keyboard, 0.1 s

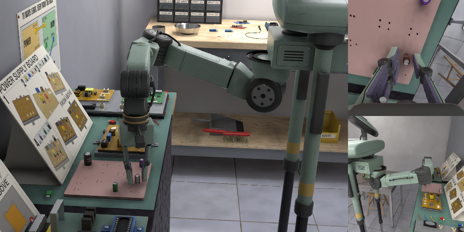R -84 635 1183, 1 100 0, 98 -1 19, 25. Base. Camera 669, 1 37 93, 100 -2 0

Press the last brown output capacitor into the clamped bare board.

> x25
